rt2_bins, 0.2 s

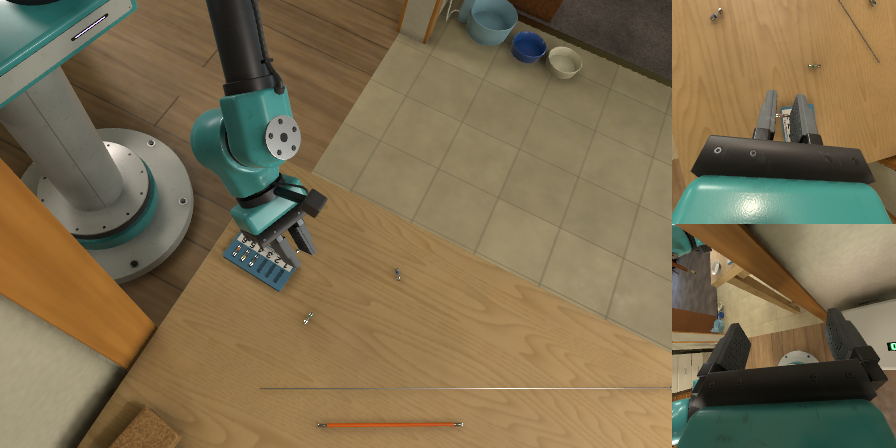R 393 -382 143, 73 40 -56, 18 -90 -41, 94. L 763 -6 50, 69 -11 -72, -15 -99 1, 19. Camera 928 -232 767, -19 38 -91, 79 61 9

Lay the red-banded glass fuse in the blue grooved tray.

0 128 128 128 128 128 128 0 118 115 124 130 140 152 212
